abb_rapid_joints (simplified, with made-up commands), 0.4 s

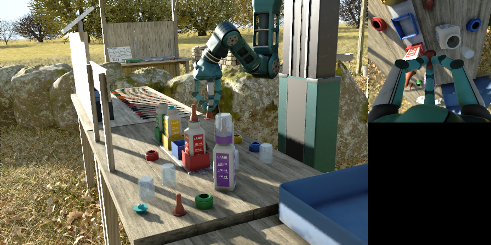R joints -27 -6 131 -39 -107 -126, 336 57 995, -1 0 -100, -71 70 1, 8, tips 0 -12 152, 11 6 151, -10 6 152. Torso joints 812. Base. Camera 813 1099 1250, -33 -91 -26, -93 36 -5
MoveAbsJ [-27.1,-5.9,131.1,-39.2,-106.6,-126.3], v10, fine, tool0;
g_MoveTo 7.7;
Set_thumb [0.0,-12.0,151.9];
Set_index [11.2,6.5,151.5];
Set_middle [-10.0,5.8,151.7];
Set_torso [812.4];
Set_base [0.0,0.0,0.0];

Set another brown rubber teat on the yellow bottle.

MoveAbsJ [-6.6,0.4,133.6,-32.5,-105.1,-143.3], v300, fine, tool0;
g_MoveTo 0.0;
Set_thumb [0.0,-6.1,149.0];
Set_index [4.0,2.2,147.5];
Set_middle [-1.9,1.0,147.1];
